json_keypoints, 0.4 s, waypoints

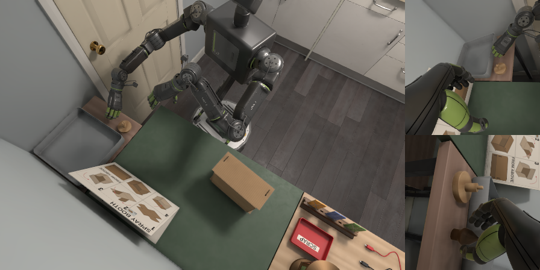R 657 -290 46, 62 -24 -75, 36 93 0, 45, tips 15 17 124, 21 77 125, 4 77 126, -12 77 121, -28 79 110. L 471 7 328, 9 -1 -100, -78 63 -8, 73, tips 15 -3 124, 21 -91 125, 4 -90 126, -12 -91 122, -28 -93 108. Base. Camera 721 499 1177, -29 -28 -91, -74 67 3
{"right": {"points": [582.7, -261.3, 135.8, 644.8, -320.4, 45.8, 668.4, -260.2, 45.8], "thumb": [14.9, 17.0, 124.4], "index": [20.6, 76.5, 125.1], "middle": [4.2, 76.8, 125.6], "ring": [-12.3, 77.1, 121.5], "little": [-28.0, 78.8, 109.6]}, "left": {"points": [460.2, 9.1, 447.3, 434.7, 36.4, 324.3, 506.4, -21.6, 331.3], "thumb": [14.9, -3.0, 124.2], "index": [21.4, -90.8, 125.2], "middle": [3.9, -90.3, 125.8], "ring": [-12.4, -91.5, 121.6], "little": [-27.7, -93.0, 107.9]}, "base": [0.0, 0.0, 0.000]}

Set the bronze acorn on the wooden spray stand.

{"right": {"points": [592.7, -266.4, 122.7, 657.8, -319.6, 33.0, 676.9, -270.6, 33.3], "thumb": [15.0, 24.4, 124.4], "index": [20.6, 70.8, 125.1], "middle": [4.3, 68.7, 125.6], "ring": [-12.3, 70.1, 121.5], "little": [-27.2, 73.9, 109.5]}, "left": {"points": [460.2, 9.4, 447.3, 433.9, 36.2, 324.1, 507.3, -21.3, 331.4], "index": [21.4, -90.6, 125.2], "middle": [4.1, -91.1, 125.8], "ring": [-12.2, -90.9, 121.5], "little": [-28.0, -92.7, 108.4]}, "base": [0.0, 0.4, 0.000]}
